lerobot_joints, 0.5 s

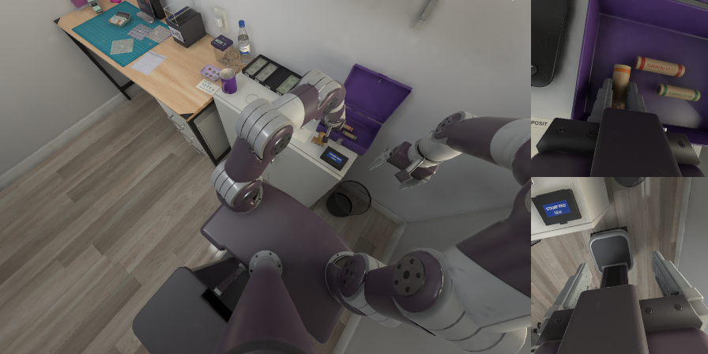R joints -9 8 14 112 0 47 9, 390 -139 226, 0 0 -100, 0 -100 0, 94. L joints -10 38 46 60 -46 9 57, 610 122 28, 49 3 -87, 7 -100 0, 24. Torso joints 693. Camera -13 35 743, 28 22 -93, 62 -78 0
{"right_j1.pos": -8.6, "right_j2.pos": 7.5, "right_j3.pos": 13.5, "right_j4.pos": 112.1, "right_j5.pos": 0.0, "right_j6.pos": 46.9, "right_j7.pos": 8.6, "right_grip.pos": 100, "left_j1.pos": -9.6, "left_j2.pos": 37.8, "left_j3.pos": 46.2, "left_j4.pos": 60.4, "left_j5.pos": -45.9, "left_j6.pos": 9.3, "left_j7.pos": 57.3, "left_grip.pos": 25, "t1.pos": 693.0}

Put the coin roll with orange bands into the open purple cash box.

{"right_j1.pos": -8.6, "right_j2.pos": 7.6, "right_j3.pos": 13.5, "right_j4.pos": 112.0, "right_j5.pos": 0.0, "right_j6.pos": 46.9, "right_j7.pos": 8.6, "right_grip.pos": 100, "left_j1.pos": -9.6, "left_j2.pos": 38.2, "left_j3.pos": 45.7, "left_j4.pos": 60.6, "left_j5.pos": -45.7, "left_j6.pos": 9.3, "left_j7.pos": 57.0, "left_grip.pos": 38, "t1.pos": 693.1}
